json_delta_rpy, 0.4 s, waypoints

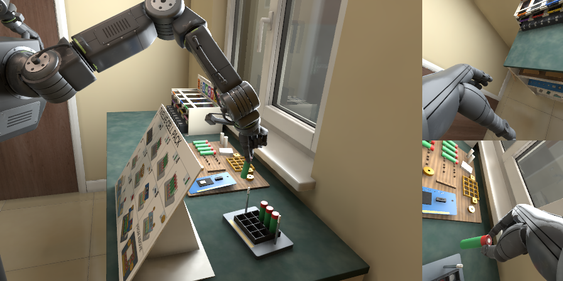R 239 -665 170, 1 -16 -99, 99 -11 3, 6, tips 12 25 105, 13 51 106, 6 37 55, -9 35 49, -18 34 45. L 446 228 348, 0 0 -100, -100 0 0, 81, tips 13 10 103, 18 -89 104, 3 -90 105, -11 -90 102, -24 -88 86. Base. Camera -478 -746 500, 90 24 -38, 28 -96 6

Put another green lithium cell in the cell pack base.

{"right": {"position": {"x": -43.4, "y": -45.0, "z": -3.1}, "rotation": {"roll": -5.0, "pitch": 0.3, "yaw": -6.4}, "grip": 0.00, "thumb": {"thumb_x": 0.8, "thumb_y": 6.9, "thumb_z": -1.6}, "index": {"index_x": 0.9, "index_y": -6.6, "index_z": -1.5}, "middle": {"middle_x": -0.1, "middle_y": 0.2, "middle_z": 0.7}, "ring": {"ring_x": -0.2, "ring_y": 0.1, "ring_z": -0.1}, "little": {"little_x": 0.3, "little_y": 0.0, "little_z": -0.1}}, "left": {"position": {"x": -0.2, "y": -0.2, "z": 0.1}, "rotation": {"roll": 0.1, "pitch": 0.0, "yaw": 0.0}}, "base": {"forward": 0.1, "left": 0.0, "turn_left": 0.0}}
